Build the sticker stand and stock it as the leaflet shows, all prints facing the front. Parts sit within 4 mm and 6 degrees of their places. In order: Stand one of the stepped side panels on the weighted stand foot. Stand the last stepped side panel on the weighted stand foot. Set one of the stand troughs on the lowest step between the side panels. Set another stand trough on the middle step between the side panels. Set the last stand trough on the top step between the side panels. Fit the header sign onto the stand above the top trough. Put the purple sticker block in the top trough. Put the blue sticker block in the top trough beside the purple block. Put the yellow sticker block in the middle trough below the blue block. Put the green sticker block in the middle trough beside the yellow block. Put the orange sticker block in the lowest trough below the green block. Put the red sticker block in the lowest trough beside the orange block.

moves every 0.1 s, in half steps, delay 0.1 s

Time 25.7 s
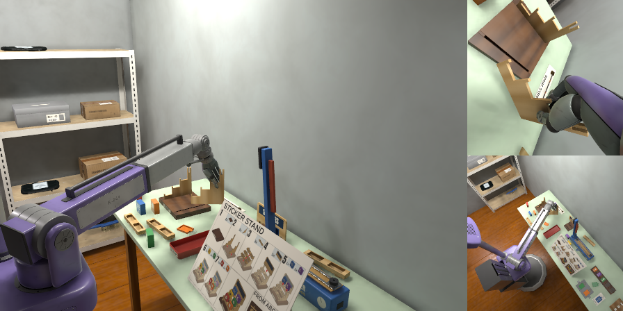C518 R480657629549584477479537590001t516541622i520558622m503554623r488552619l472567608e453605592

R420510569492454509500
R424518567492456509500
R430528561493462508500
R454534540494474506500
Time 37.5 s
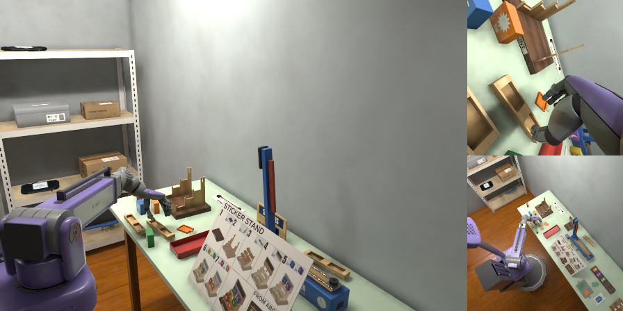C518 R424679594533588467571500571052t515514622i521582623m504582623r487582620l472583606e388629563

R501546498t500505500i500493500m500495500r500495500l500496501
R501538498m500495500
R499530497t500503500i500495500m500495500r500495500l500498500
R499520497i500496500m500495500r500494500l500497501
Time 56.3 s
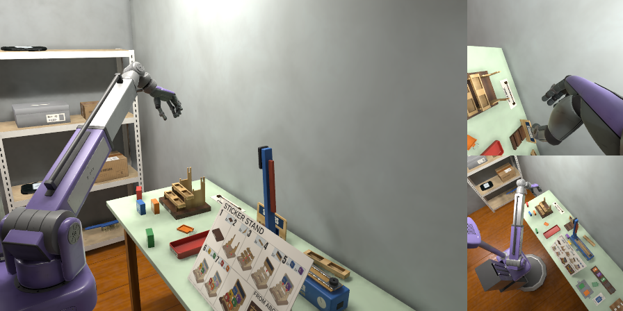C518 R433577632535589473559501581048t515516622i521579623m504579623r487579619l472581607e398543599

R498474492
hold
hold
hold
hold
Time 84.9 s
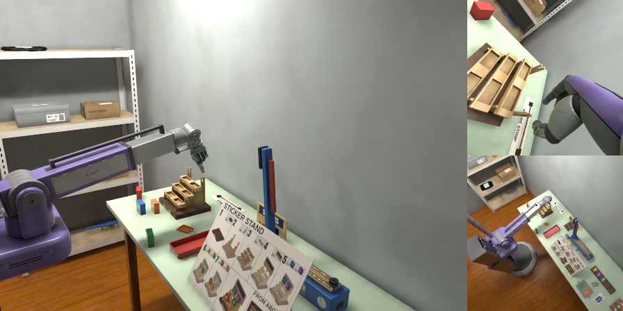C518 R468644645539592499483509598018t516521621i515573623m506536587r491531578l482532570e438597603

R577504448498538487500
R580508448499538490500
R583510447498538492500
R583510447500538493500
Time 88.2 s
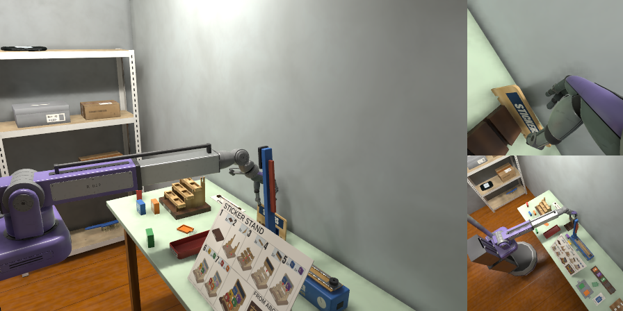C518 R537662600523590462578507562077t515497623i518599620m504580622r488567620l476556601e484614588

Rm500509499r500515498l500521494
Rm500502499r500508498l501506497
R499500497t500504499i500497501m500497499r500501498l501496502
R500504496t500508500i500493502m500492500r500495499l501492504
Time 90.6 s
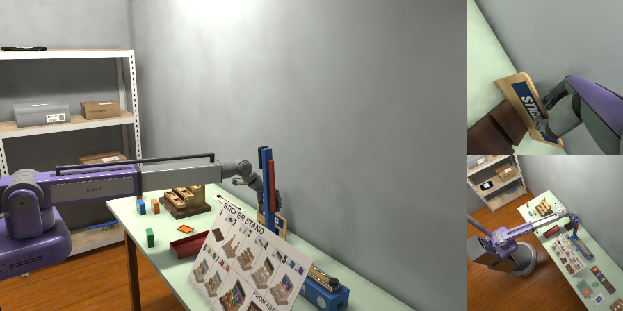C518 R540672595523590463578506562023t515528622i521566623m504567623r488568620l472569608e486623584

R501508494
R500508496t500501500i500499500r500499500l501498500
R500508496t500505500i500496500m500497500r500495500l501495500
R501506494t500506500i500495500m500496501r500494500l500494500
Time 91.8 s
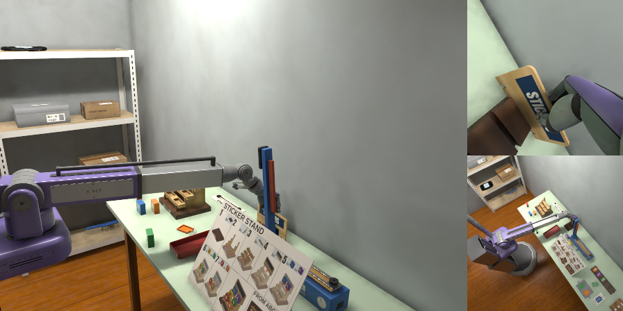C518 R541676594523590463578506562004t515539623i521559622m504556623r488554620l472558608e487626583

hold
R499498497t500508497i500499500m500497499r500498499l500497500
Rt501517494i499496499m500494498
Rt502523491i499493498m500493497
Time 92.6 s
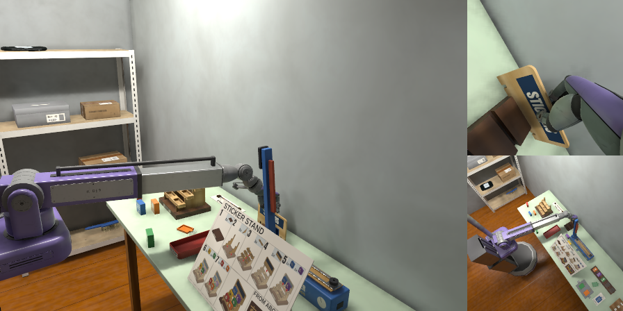C518 R541675594523590463578506562001t516540622i521557622m504555623r487552619l472552607e487625583

R495440501r501498499
R477430514499500497500
R454428533499500495500
R434436549500500493500
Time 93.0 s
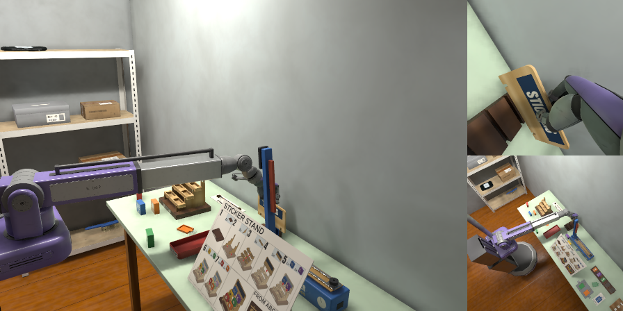C518 R539664595523590463578506562000t516540622i521557622m504554623r488551619l472552607e485616584

R422446556501500491500
R416456559502500489500
R415458561502500489500
R417460560502500492500
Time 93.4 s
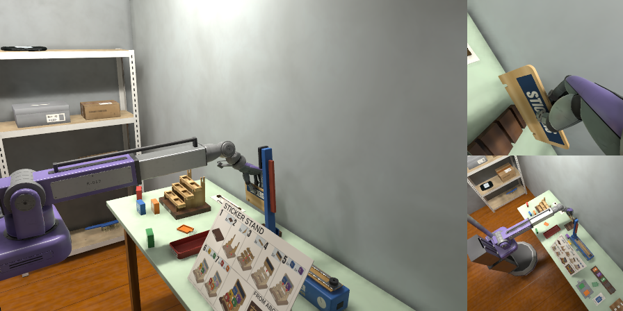C518 R524652607529588463578500562000t516540622i521557622m504554623r488552619l472552607e468608593

R416462562504500493500
R415462564504500493500
R415462561504500493500
R415464561506500494500
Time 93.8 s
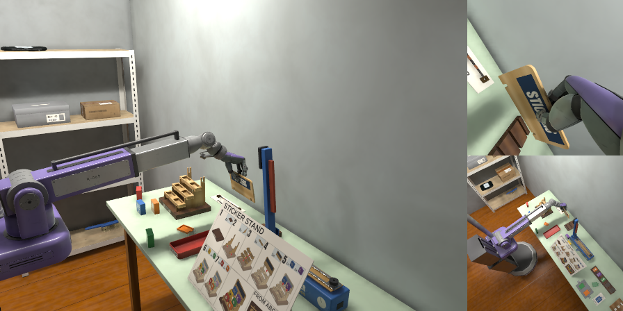C518 R504643622535587465578493562000t516540622i521557622m504554623r488552619l472552607e445602605

R415464561506498494500t500520491
R416466562505498496500
R414468563505500496500
R414468563508500495500
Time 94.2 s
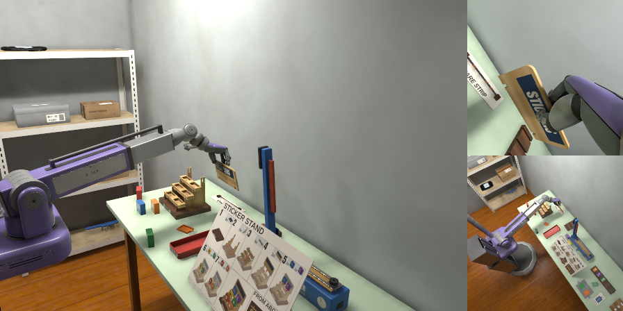C518 R489637634539587468577488562000t516540622i521557622m504554623r488552619l472552607e432598612

R415470561508500495500
R414472563506500494500
R414476563505500496500
R413482560507498497500
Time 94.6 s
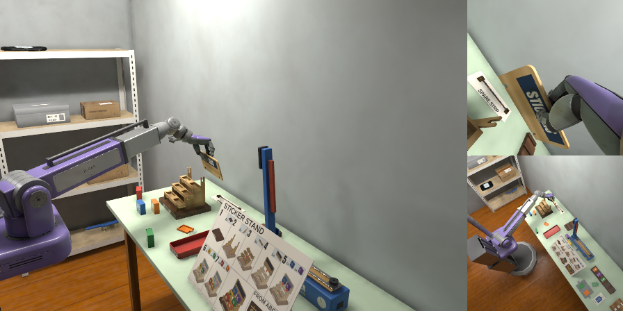C518 R470631648542586472577482562000t516540622i521557622m504554623r488552619l472552607e414595622

R418492556507498497500
R439506540
R463522522503500499500
R484522507
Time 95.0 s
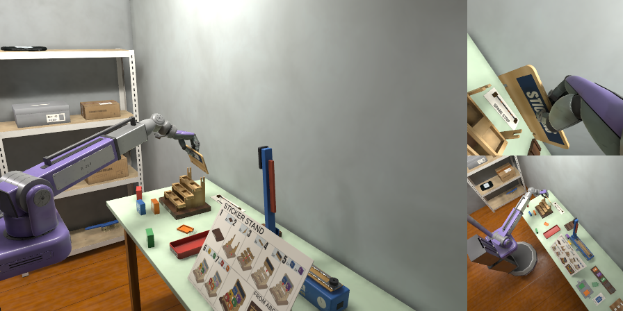C518 R454630660545586476576478562000t516540622i521557622m504554623r488552619l472552607e400595630

R496510500
hold
hold
hold
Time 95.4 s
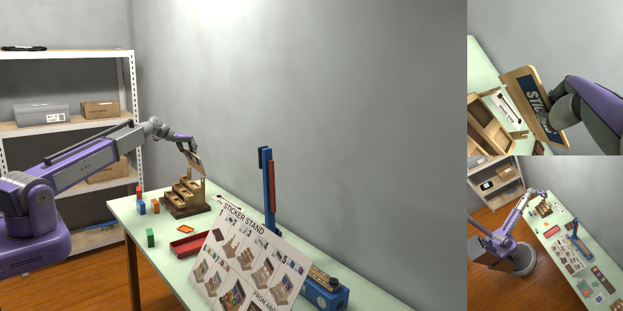C518 R452633661545586476576478561000t516540622i521557622m504554623r488552619l472552607e398598631

hold
hold
R500498496
Rt499519491m500492496
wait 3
R502500497499496502500
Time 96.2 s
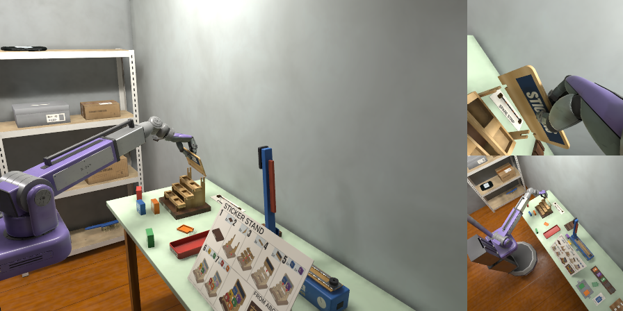C518 R452633661545586476576478561001t516540622i521557622m504554623r488552619l472552607e398598631

R504502498498492503500
R502504497500494504500
R500508496
R500510496
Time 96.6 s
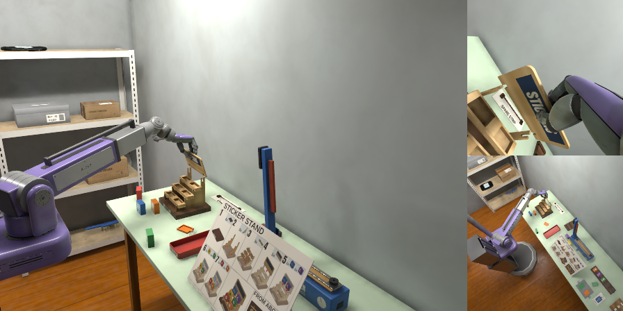C518 R452634661544587477574480564001t516540622i521557622m504554623r488552619l472552607e399598630

R499510497
hold
R499498497
hold
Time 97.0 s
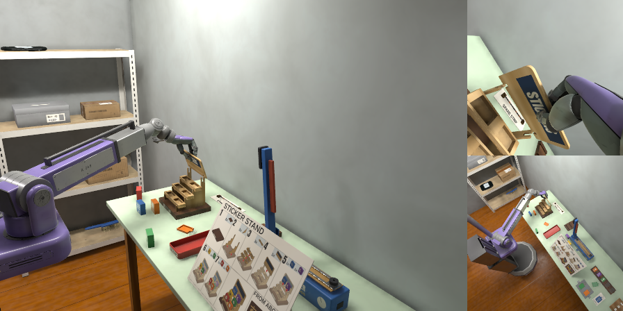C518 R452636661544587477574480564001t515540622i521557622m504554623r488551619l472552607e399599630

hold
hold
R501498498
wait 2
R499496497
R499490497499500502500
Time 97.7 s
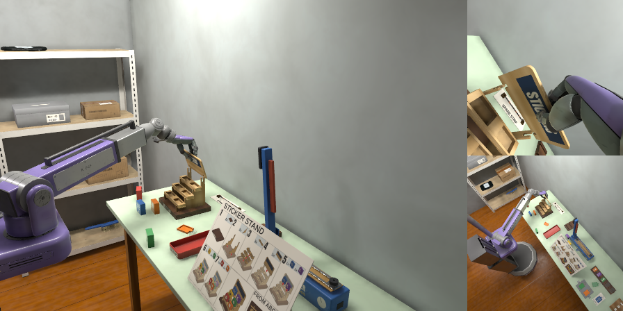C518 R452636661543587477574480564001t515540622i521557622m504554623r488551619l472552607e399599630

R499486497498500503500
R502486497500500504500
R505488491508500507500
R504494489514500508500
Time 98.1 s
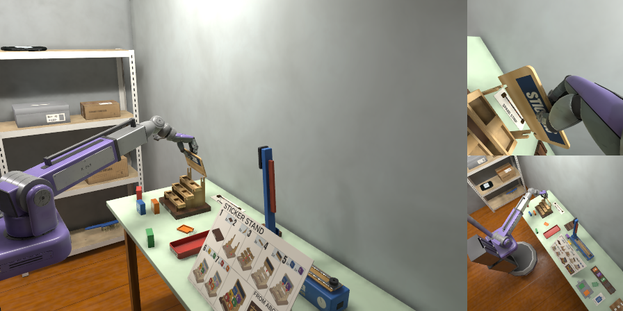C518 R453634660540589478575482564001t515540622i521557622m504554623r488551619l472552607e401596629

R502500492
R500506496
R499510497
R499508497
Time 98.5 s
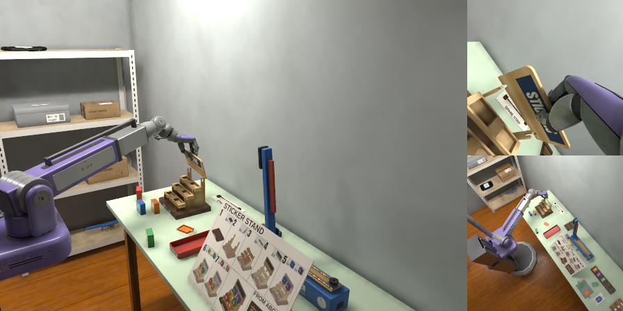C518 R453635660538591482575481563001t515540622i521557622m504554623r488551619l472552607e402597627

hold
hold
hold
R500496496503500499500
R499494495
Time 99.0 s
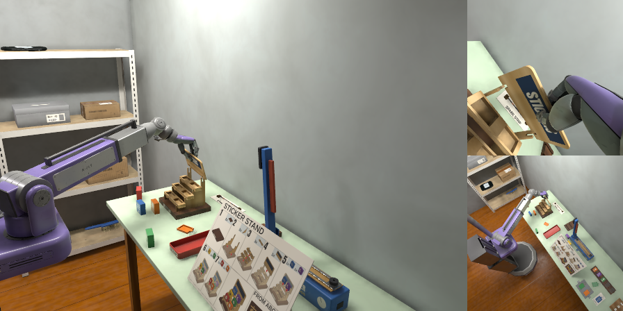C518 R453636660538591482575481563001t515540622i521557622m504554623r488551619l472552607e402598627

R498496496501500498500
R496502502496500495500
R495506504490500494500
R494506506490500494500
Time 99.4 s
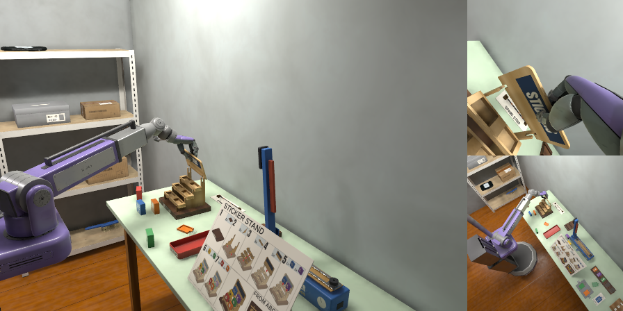C518 R452636660540589481575480563001t515540622i521557622m504554623r488551619l472552607e401598627

R496502502493500496500
R498498499
hold
hold
R499498497
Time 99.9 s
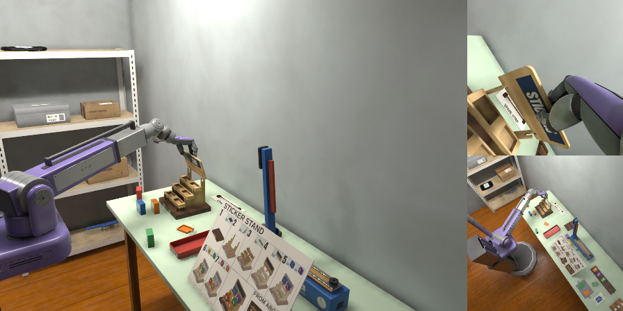C518 R452637661542588477574481564001t515540622i521557622m504554623r488551619l472552607e399600630

R499502497
R501508498
R501510498502500501500
R499506497
R498504496499500502500
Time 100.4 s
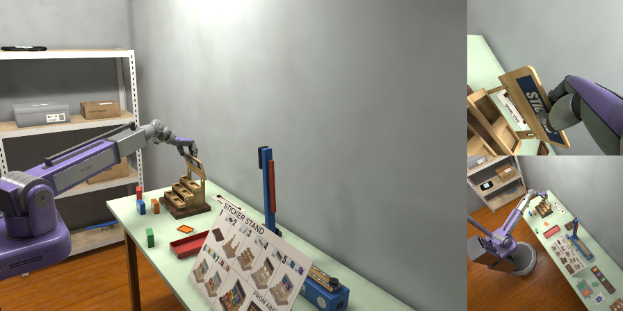C518 R452638661542588477574481564001t515540622i521557622m504554623r488551619l472552607e400601630

R501500498494500510500
R508498502489500519500t500519492i499490497m501492496
R513496505489500522500
R513498505488500521500
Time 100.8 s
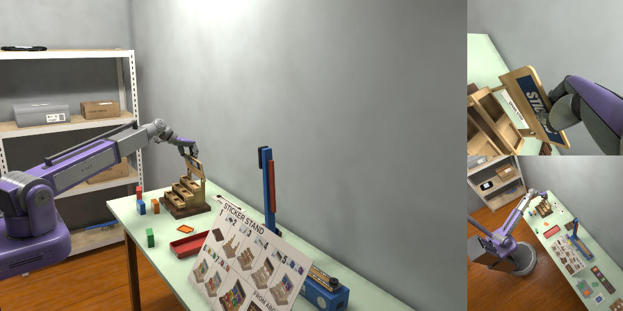C518 R452639661536589473575489565001t515540622i521557622m504554623r488551619l472552607e403599632

R511498504489500519500
R510502503492500514500
R508504502494500510500
R506506501495500509500
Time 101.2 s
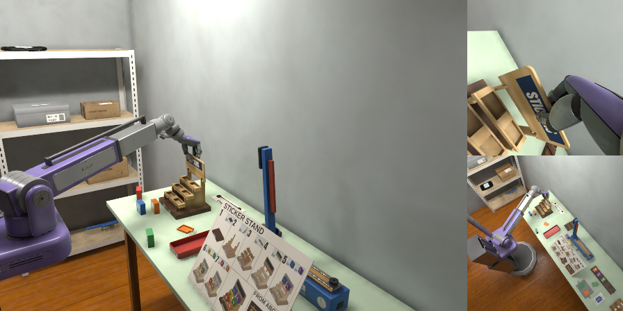C518 R454640662524591466576504565001t515540623i521556621m504554623r488551619l472552607e410595637

R503508499
R501508498
R499508497
R499508497
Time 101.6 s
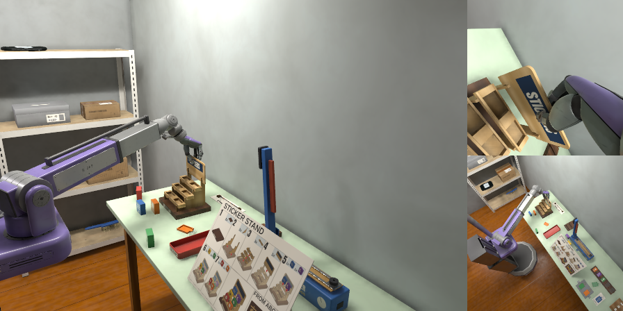C518 R455642663520591464576509565001t515539623i521556621m504554623r488551619l472552607e413596639

R499510497
R499508497
R499506497
hold
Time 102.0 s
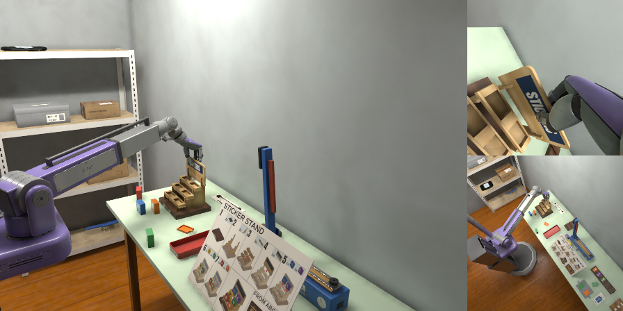C518 R455644663521591464576509565001t515539623i521556621m504554623r488551619l472552607e413598639

R499500497
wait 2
Rt500512496i500494498m500495498r500499500
R502498497t500502500i500499500m500499500r500499500
Rt500499500i500501500m500501500r500501500
Rl500501500
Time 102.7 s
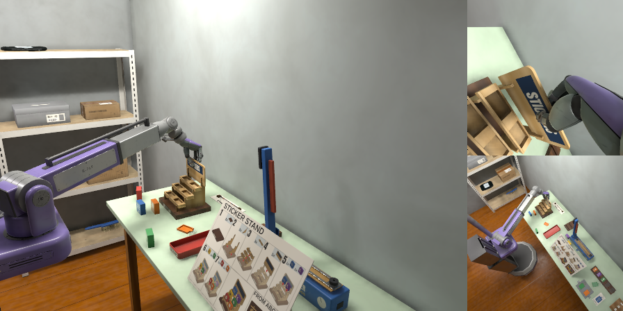C518 R455645663521591464576508565002t515538623i521557622m504554623r488551619l472552607e413598639

Rt500500499i500501500m500501499r500502500l500502500
R499498497t500500499i500501500m500502499r500502500
Rt500496499i500504501m500504500r500505500l500505501
Rt500492499i500509501m500508500r500507500l500508501
Rt500492500m500509501r500511500l500511501
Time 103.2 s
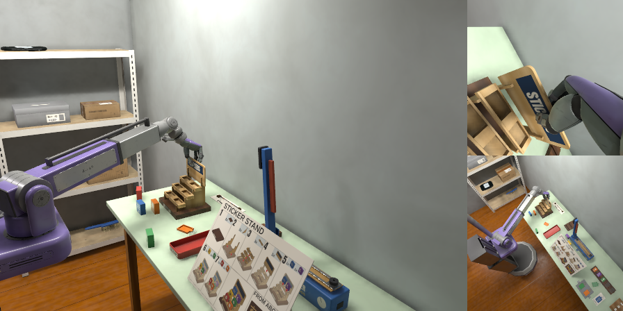C518 R455645663521591464576508565006t515536622i521559622m504557622r488554619l472554607e413598639

Ri500505500
Rt500498500i500501500m500503500r500506501l501505500
Ri500499500l500505500
R498494499
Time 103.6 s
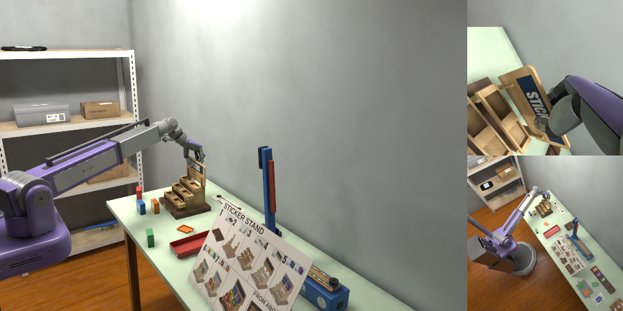C518 R455645663521591464576508565022t515529622i521566623m504565623r488565619l472565608e413598639

R495478504l499504500
R492460509l499503500
R492444505504504498500l500502500
R498438492507510492500
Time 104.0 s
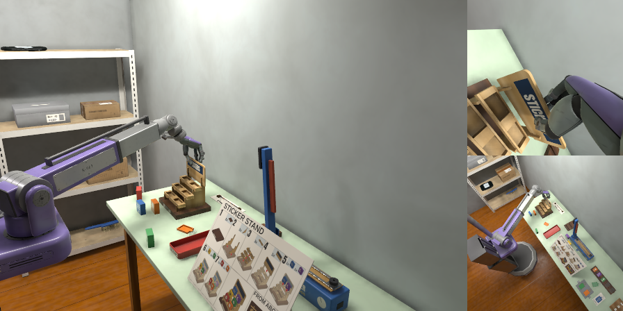C518 R455641664520591464576508565021t515529622i521566623m504565623r488566620l472570608e412595640

R511448458514520485500
R525462427518530478500
R534478404522536476500
R538490397524536475500
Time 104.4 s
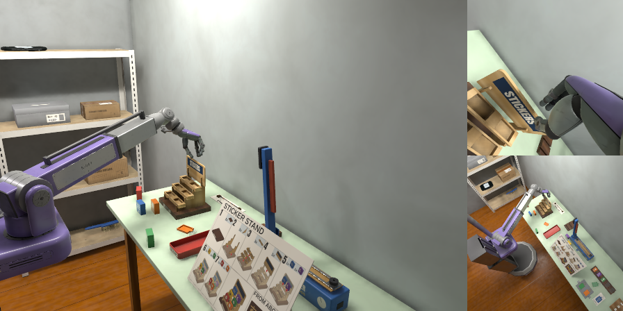C518 R457631657525592469584495554021t515529622i521566623m504565623r488566620l472570608e409589634

R540502394525538478500
R539510395526538480500
R539516395527538481500
R539520395528538484500
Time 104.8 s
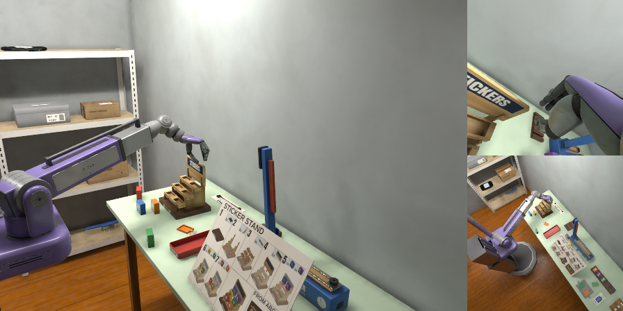C518 R466631636532592479593473526022t515529622i521566623m504565623r488566620l472570608e409595616

R539524395529538487500
R540528398528538489500
R540532398528538491500
R542534399527536493500
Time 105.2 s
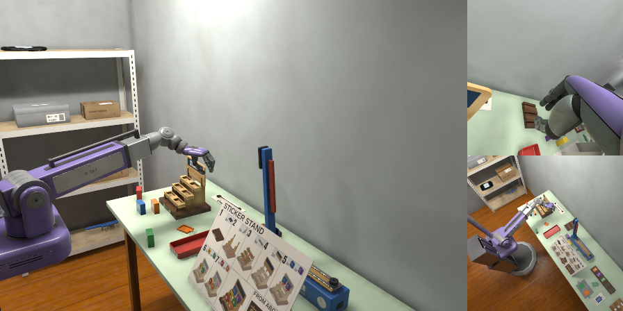C518 R474636615537592489592462493022t515529622i521566623m504565623r488566620l472570608e412603600

R542534399527536493500
R541536401529536494500
R540538403528536496500
R541538404527536498500
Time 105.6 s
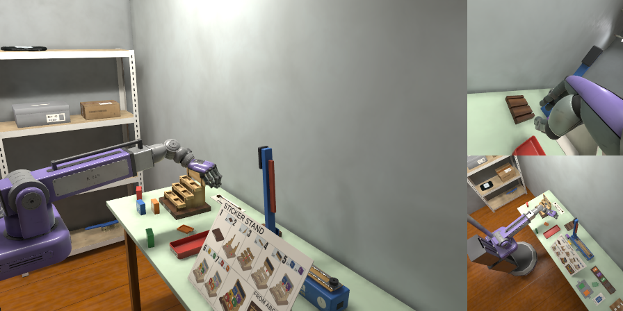C518 R484644592540592500583464458022t515529622i521566623m504565623r488566620l472570608e421611583

R542540402529536499500
R542540402529536499500
R542540402528536500500
R543540405528538500500
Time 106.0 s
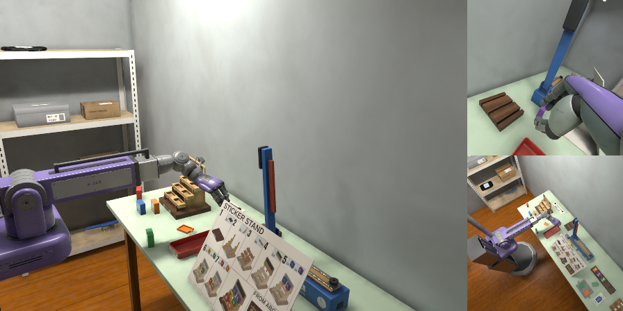C518 R492652574542590508570473434022t515529622i521566623m504565623r488566620l472570608e428616573

R542542406526536499500
R542546406526536499500
R543548412526534499500
R544550426522530499500
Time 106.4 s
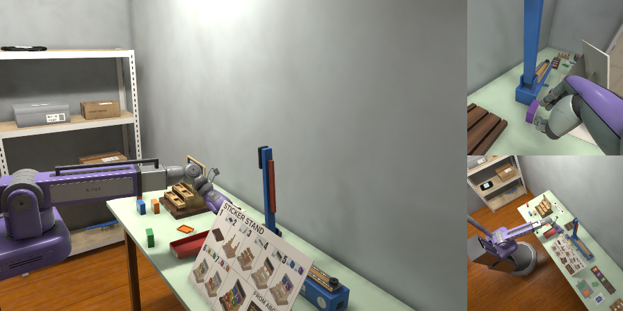C518 R502661554545588515550489414022t515529622i521566623m504565623r488566620l472570608e439621560

R535544453514520499500
R524534479507510500500
R511518493
hold
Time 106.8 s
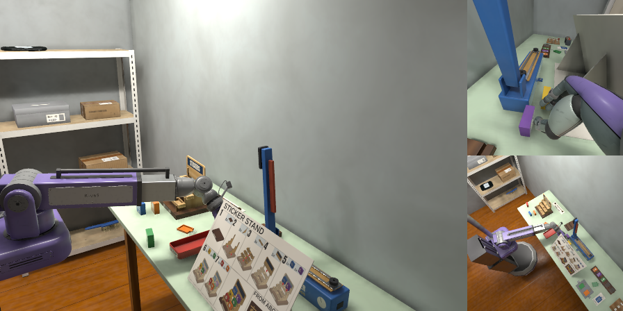C518 R510671544548586519536500407022t515529622i521566623m504565623r488566620l472570608e449628552

hold
hold
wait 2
R499500502
hold
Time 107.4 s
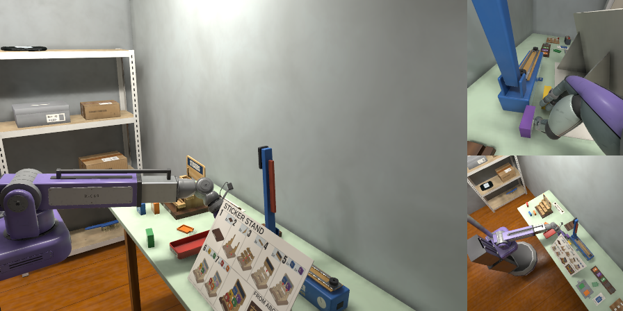C518 R510672544548586518536500407022t515529622i521566623m504565623r488566620l472570608e449628552

hold
R498498499
Rt500499500i500503500m500501500
Rt499490502i501513501m500508502r500496498l501497500
Rt499476502i502525499m500521502r501481489l504486497
Rt500468501i502528498m501529502r502472474l508471485
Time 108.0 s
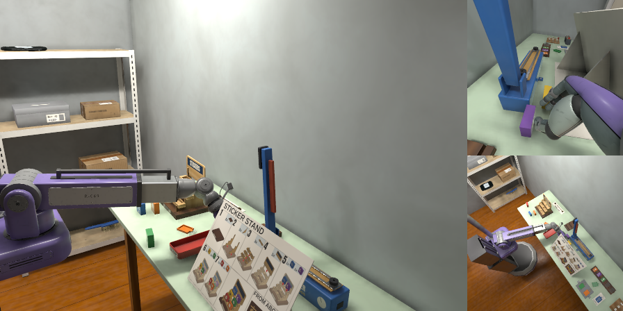C518 R510672544548586518536500407026t515527622i521569623m504567623r488565619l472570608e449628553

Rt501471498i502526495m502529499r503472463l509468470
Rt501482498m502521498r502486473l507478469
Rr501494484l504492479
Rl502498492
